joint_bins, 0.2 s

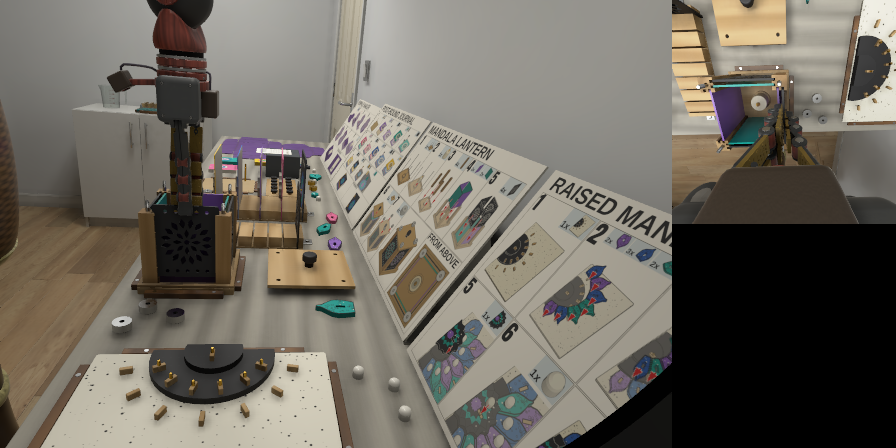R joints -7 20 40 96 0 24 -14, 530 67 150, 0 0 -100, 36 -93 0, 2. Torso joints 413. Base. Camera 868 -489 359, -18 92 -34, 97 22 9

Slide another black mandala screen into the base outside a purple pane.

128 128 128 128 128 128 128 32 128 128 128 128
